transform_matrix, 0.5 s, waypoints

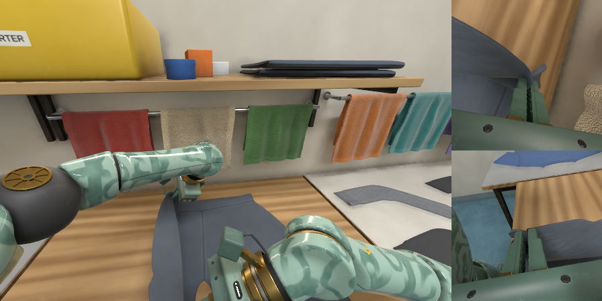R 359 49 149, -15 87 -47, 98 19 4, 7. L 717 110 93, 35 49 -79, 86 17 49, 4. Base. Head -5 25. Camera 252 -8 459, 90 -8 -42, -9 -100 0
right matrix: -0.125 0.981 -0.146 0.359 0.457 0.187 0.870 0.049 0.881 0.042 -0.472 0.149; gripper: 0.007
left matrix: -0.374 0.857 0.355 0.717 0.853 0.168 0.494 0.110 0.363 0.487 -0.794 0.093; gripper: 0.004
base: 0.000 0.000 0.000
head: -0.088 0.437

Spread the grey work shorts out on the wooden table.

right matrix: -0.125 0.981 -0.146 0.359 0.457 0.188 0.870 0.049 0.881 0.042 -0.471 0.149; gripper: 0.005
left matrix: -0.374 0.856 0.357 0.717 0.853 0.167 0.494 0.110 0.363 0.489 -0.793 0.094; gripper: 0.002
base: 0.005 -0.047 0.000
